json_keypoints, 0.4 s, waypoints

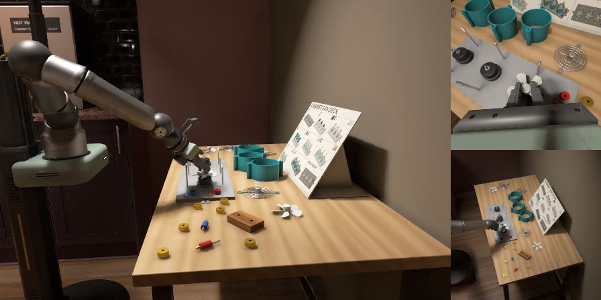R 554 -157 74, 56 38 -73, 56 -83 -1, 19. Camera 559 -1179 374, 7 97 -23, 100 -7 -2
{"arm": {"points": [486.7, -203.4, 161.7, 543.5, -141.1, 74.1, 565.4, -173.7, 73.9]}}

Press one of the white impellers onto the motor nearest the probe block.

{"arm": {"points": [487.1, -203.3, 149.5, 548.9, -149.1, 61.5, 560.1, -165.7, 61.4]}}
